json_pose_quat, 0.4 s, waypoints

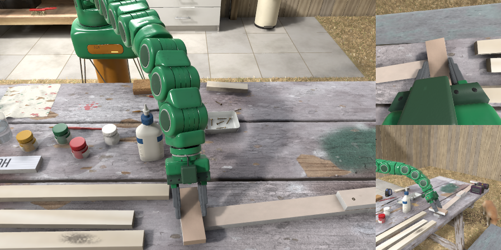R 975 406 51, 57 7 -82, 12 -99 0, 47. Camera 1330 402 638, -74 0 -67, 0 100 -1
{"arm": {"position": [0.975, 0.406, 0.051], "rotation": [0.020, -0.951, -0.055, -0.302], "gripper": 0.047}}

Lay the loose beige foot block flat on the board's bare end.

{"arm": {"position": [0.975, 0.406, 0.042], "gripper": 0.038}}
